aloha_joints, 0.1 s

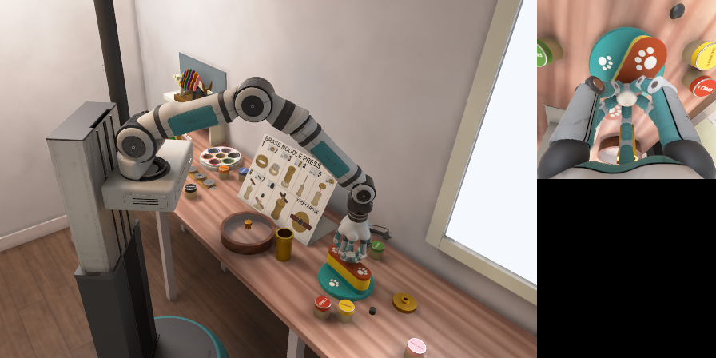R joints 5 60 73 0 46 166, 709 -54 116, 1 0 -100, -99 -15 0, 28, tips 0 -21 147, 21 -7 147, 13 18 147, -13 18 147, -21 -6 147. Torso joints 860. Base. Camera 427 -1064 1004, 0 85 -52, 100 2 4
[0.085, 1.055, 1.271, 0.000, 0.808, 2.903, 0.18, 0.000, -0.021, 0.147, 0.021, -0.007, 0.147, 0.013, 0.018, 0.147, -0.013, 0.018, 0.147, -0.021, -0.006, 0.147, 0.860, 0.000, 0.000, 0.000]

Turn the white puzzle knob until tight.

[0.085, 1.060, 1.261, -0.001, 0.818, 2.899, 0.08, 0.000, -0.018, 0.146, 0.018, -0.006, 0.146, 0.011, 0.015, 0.146, -0.011, 0.015, 0.146, -0.017, -0.005, 0.146, 0.860, 0.000, 0.000, 0.000]
